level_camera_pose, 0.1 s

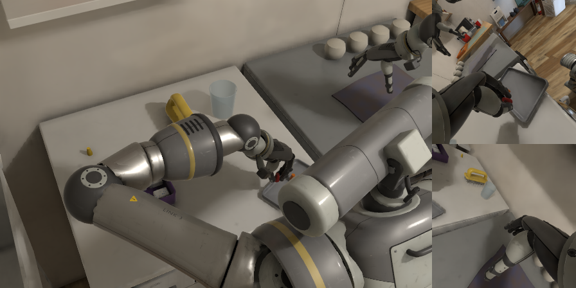R 373 719 878, 0 100 0, -77 0 64, 81, tips 13 -10 103, 18 89 104, 3 90 105, -11 90 102, -24 88 86. L 144 833 677, -1 100 0, -88 -1 -48, 6, tips 13 -29 104, 20 -48 105, 5 -48 105, -8 -36 49, -18 -34 44. Camera 897, 1 73 68, 100 -1 0
R593680470500600500423500564081t500500500i500500500m500500500r500500500l500500500 L536708419499600500412499452006t500500500i500500500m500500500r500500500l500500500

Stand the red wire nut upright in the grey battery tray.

R593680469 L542712418500600500410500456000t501492498i499504499m500502499
